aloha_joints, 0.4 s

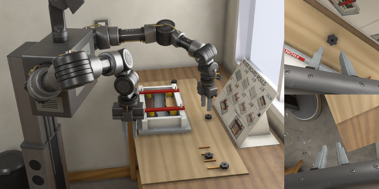R joints 130 43 -117 134 -71 21 -101, 402 -284 1136, 1 0 -100, 99 14 1, 23. L joints 95 19 -116 58 -71 16 -13, 650 272 966, 0 0 -100, 59 -80 0, 42. Torso joints 812. Base. Camera 715 -1441 1904, -20 87 -45, 98 20 -4
[1.649, 0.338, -2.022, 1.013, -1.243, 0.286, -0.229, 0.38, 2.265, 0.753, -2.050, 2.333, -1.247, 0.364, -1.760, 0.21, 0.812, 0.000, 0.000, 0.000]

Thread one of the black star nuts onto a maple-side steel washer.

[1.547, 0.290, -2.071, 0.850, -1.157, 0.298, -0.309, 0.38, 2.266, 0.755, -2.050, 2.335, -1.247, 0.364, -1.761, 0.21, 0.812, 0.000, 0.000, 0.000]
